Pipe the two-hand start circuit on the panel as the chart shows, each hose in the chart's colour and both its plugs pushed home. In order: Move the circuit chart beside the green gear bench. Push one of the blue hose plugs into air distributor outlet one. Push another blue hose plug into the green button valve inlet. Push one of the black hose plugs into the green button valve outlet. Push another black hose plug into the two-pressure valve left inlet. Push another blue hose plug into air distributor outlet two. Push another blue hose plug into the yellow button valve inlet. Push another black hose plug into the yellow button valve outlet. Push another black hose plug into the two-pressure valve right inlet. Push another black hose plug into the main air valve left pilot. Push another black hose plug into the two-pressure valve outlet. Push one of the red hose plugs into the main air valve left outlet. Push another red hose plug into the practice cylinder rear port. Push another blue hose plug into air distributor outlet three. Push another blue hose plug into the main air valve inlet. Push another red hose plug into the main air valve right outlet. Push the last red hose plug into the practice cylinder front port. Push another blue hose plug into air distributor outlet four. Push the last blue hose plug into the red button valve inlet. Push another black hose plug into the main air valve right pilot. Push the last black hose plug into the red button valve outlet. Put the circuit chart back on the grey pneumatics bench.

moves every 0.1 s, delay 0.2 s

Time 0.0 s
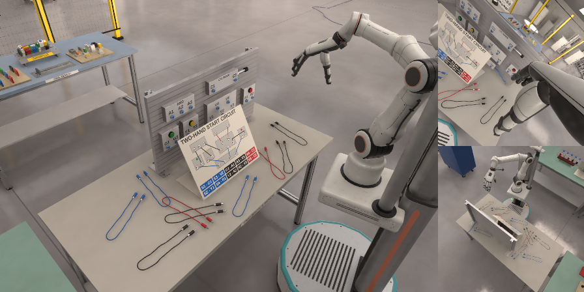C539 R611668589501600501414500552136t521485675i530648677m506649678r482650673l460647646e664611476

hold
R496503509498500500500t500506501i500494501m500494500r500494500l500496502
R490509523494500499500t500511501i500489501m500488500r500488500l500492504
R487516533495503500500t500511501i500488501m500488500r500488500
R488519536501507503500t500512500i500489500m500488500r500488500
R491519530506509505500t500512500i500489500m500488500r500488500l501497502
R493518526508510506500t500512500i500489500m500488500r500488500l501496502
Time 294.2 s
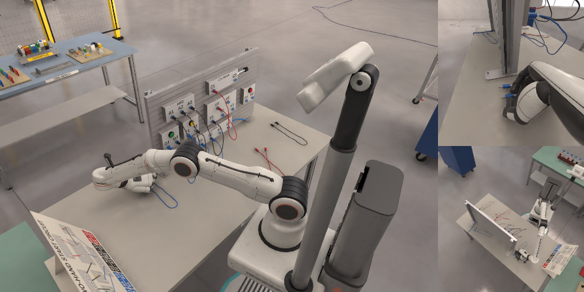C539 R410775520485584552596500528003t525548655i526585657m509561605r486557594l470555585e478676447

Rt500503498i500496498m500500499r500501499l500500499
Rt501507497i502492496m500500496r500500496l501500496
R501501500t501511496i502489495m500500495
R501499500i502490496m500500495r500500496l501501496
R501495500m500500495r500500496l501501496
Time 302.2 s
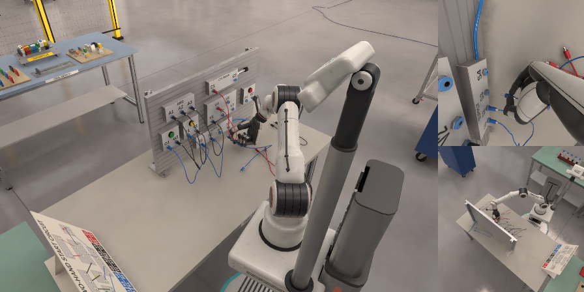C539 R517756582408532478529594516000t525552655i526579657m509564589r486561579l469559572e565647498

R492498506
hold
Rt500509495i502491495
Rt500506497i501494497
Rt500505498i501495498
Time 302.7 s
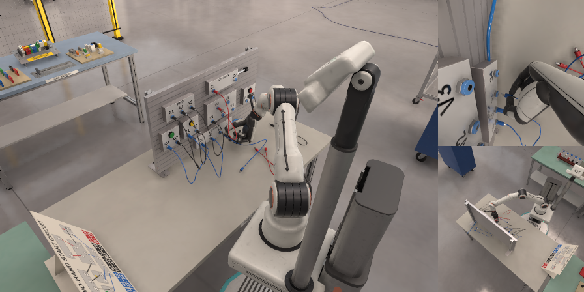C539 R512756586408532479529594516000t525552655i526579657m509564589r486561579l469559572e562650500

hold
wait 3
R500499498
hold
hold
hold
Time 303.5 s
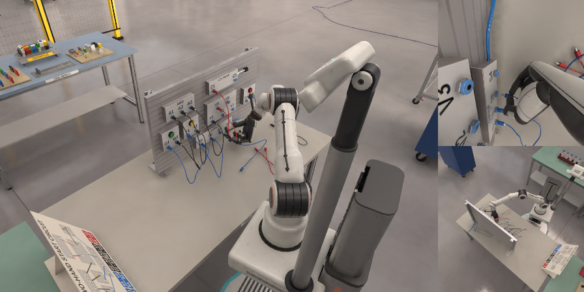C539 R512756586408532479529594517000t525552655i526579657m509564589r486561579l469559572e562650500

R498499499
R496499500
R496499501
R497498502
R497498502
R497499501
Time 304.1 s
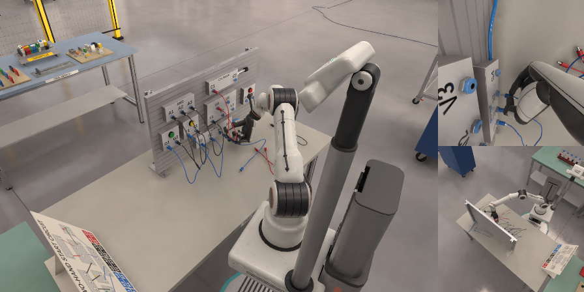C539 R510756587408532479529594516000t525552655i526579657m509564589r486561579l469559572e561651500

R498499501
R498499501
hold
hold
hold
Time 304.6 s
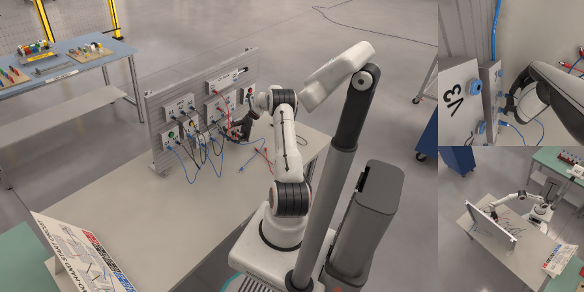C539 R509756588408532479529594516000t525552655i526579657m509564589r486561579l469559572e560652501

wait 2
Rt500508496i501492496
R499498500t501509495i502491495
hold
R499499500t501510495i502489495
R499499500t501512494i502488493
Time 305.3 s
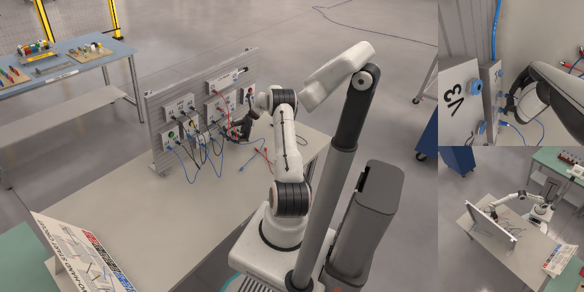C539 R509756588408532479529594516000t525552655i526579657m509564589r486561579l469559572e560652501

Rt501514493i502486492
R499499500t502516492i503484491
Rt502518491i504483490
R498499500t502520490i504481489
hold
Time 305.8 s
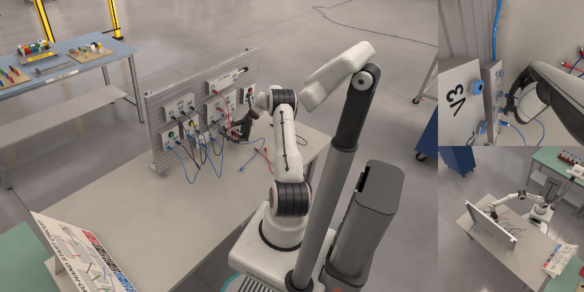C539 R509756588408532479529594517000t525552655i526579657m509564589r486561579l469559572e560652501

hold
R499499500i504480488
hold
R498499500
R496499502
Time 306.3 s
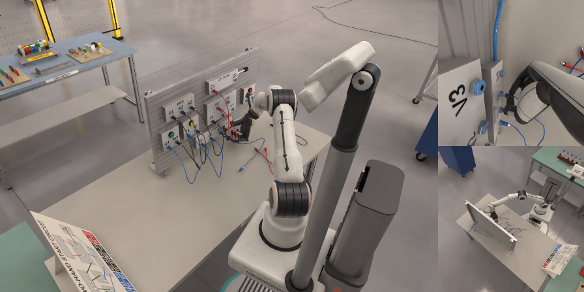C539 R509756588408532479529594517000t525553655i526579657m509564589r486561579l469559572e560652501

R494499504
R493499505
R492498505
hold
R495499502
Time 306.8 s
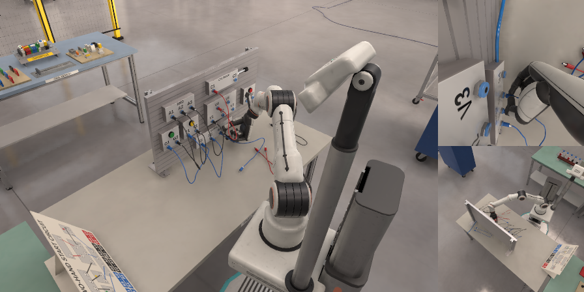C539 R508756590408533479529594517000t522553655i527579658m509564589r486561579l469559572e560654502

hold
hold
R498499499
R500499497
R500499496
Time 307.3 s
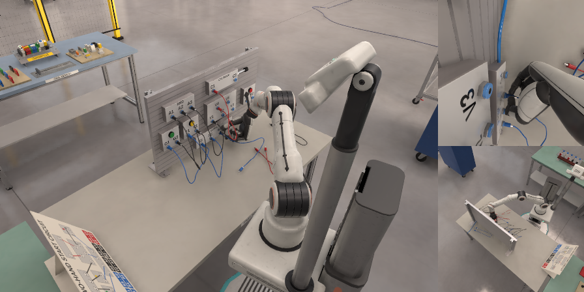C539 R507756590408532479529594517000t522553655i527579658m509564589r486561579l469559572e560654502

Rt505518491i503481488
Rt504518490i503480488
Rt505519490i504479487
hold
Rt504518490i504481488
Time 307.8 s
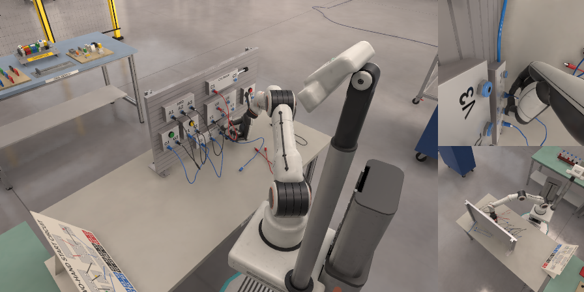C539 R507756590408533479529594517000t523553655i526579658m509564589r486561579l469559572e560653502

Rt503509495i502490493m500498504r500498503l501498503
R500499498t502497498i500503497m500498511r500497508l501497508
Rt502491500i499510499m500499509r500497512
Rt502490501i499511500m500500506r500499510
Rm500500503l500500502
Rt499498500i499502500m500500503r500500503l500500502
Rm500500506l500500502
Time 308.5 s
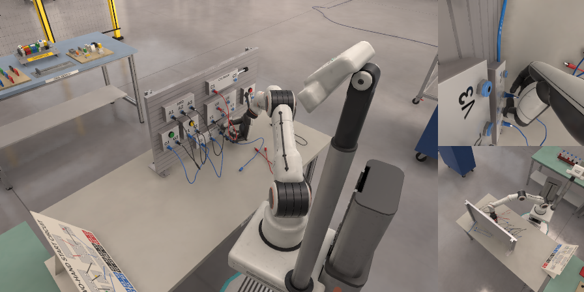C539 R507756590408532479529594517007t525546654i525588656m509562599r486557591l469556580e560654502

Ri500499500m500500503l501500502
Rm500500503l501500502
hold
Rl500499502
R501499499
hold
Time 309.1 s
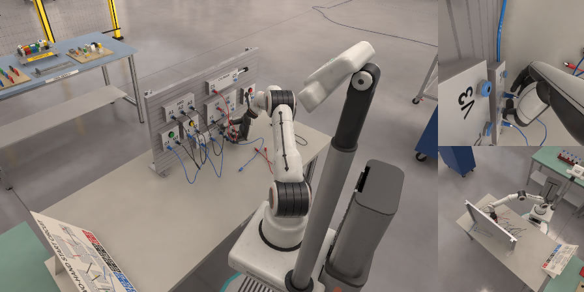C539 R507756590408532479529594517010t524544654i525590657m509561605r486557594l469555585e560654502

R504498500
R511495503
R519493504
R526492499
R530490493504497500500
R529482492513490501500
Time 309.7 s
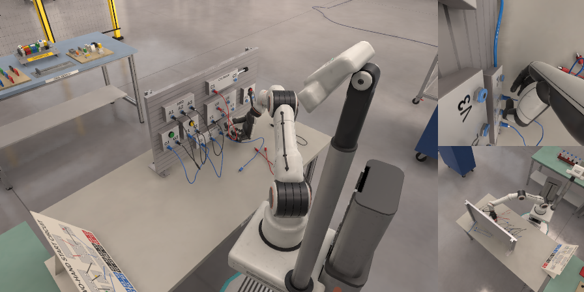C539 R513754591408533479530594516010t524544654i525590657m509561605r486557594l469555585e562654502

R525477491519483502500
R522480488522479503500
R517488485522478505500
R512498481520477506500
R507505479518477506500
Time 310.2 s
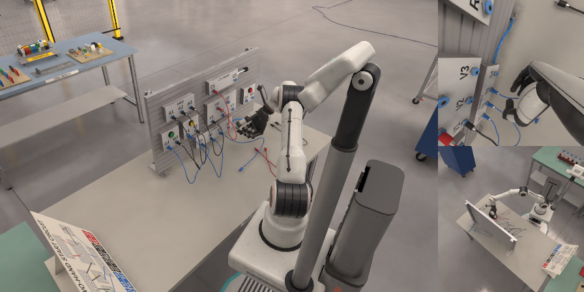C539 R528745585415538463514583553010t524544654i525590657m509561605r486557594l469555585e570645496

R505510477518477506500
R505510477519477506500
R506508476521477504500
R506502477522477502500
R505497478522477501500
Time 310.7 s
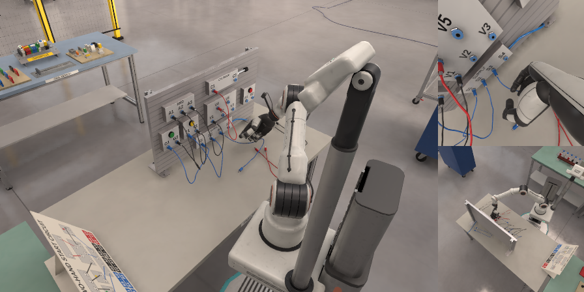C539 R533750572432548444477559578010t524544654i525590657m509561605r486557594l469555585e573645496

R505496479522477501500
R503497479521477502500
R502501479520477503500
R501509479519477504500
R501516480518478504500
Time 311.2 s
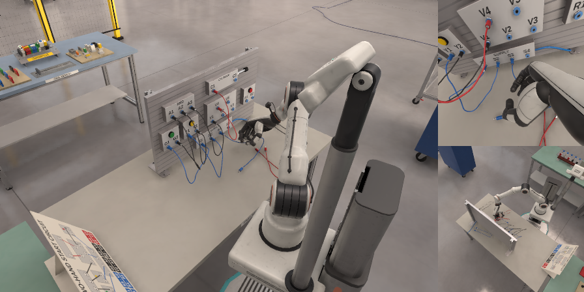C539 R536751561455570444441524577010t524544654i525590657m509561605r486557594l469555585e573639491

R501520482515481503500
R501521484512484502500
R502520486510487501500
R502516489507490501500
R501507494
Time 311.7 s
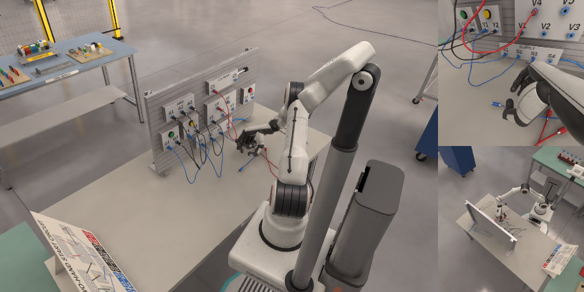C539 R538762552470583453417502556010t524544654i525590657m509561605r486557594l469555585e574641493

R500501498501499500500
hold
hold
hold
R495505490500501500500
R490512481500502500500
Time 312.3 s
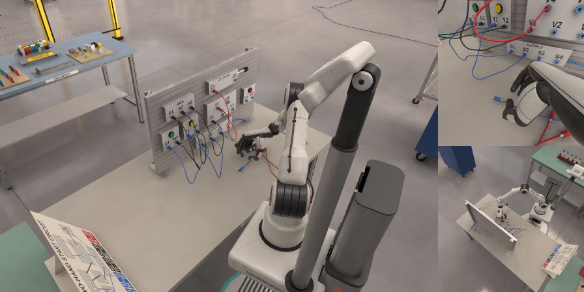C539 R538764551471584454415500553010t524544654i525590657m509561605r486557594l469555585e574641493

R487515477500503500500
R488514479500503500500
R493513487
R498512495
R500509499
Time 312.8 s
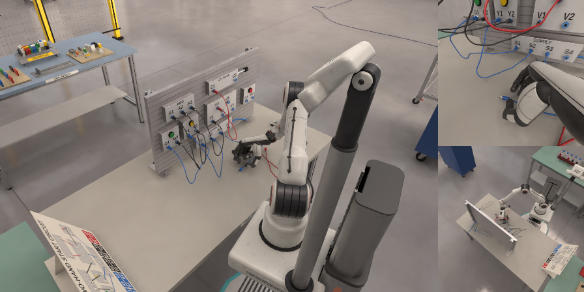C539 R533771542469584455417500556010t524544654i525590657m509561605r486557594l469555585e572640492

R500506500
R500504499
R500503499
hold
hold
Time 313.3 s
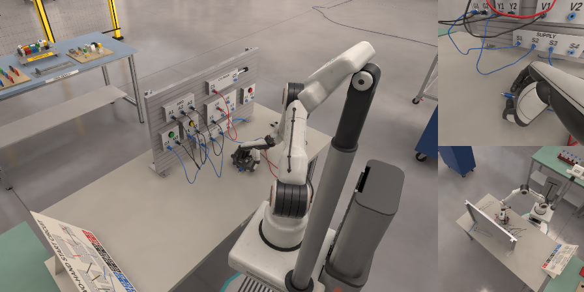C539 R533775542469584455417500556010t524544654i525590657m509561605r486557594l469555585e572642494

Rt500500501
hold
Rt500502501i500497500
Rt500504500i500495500
Rt500504500
Rt500504500i501495500
Ri501495500
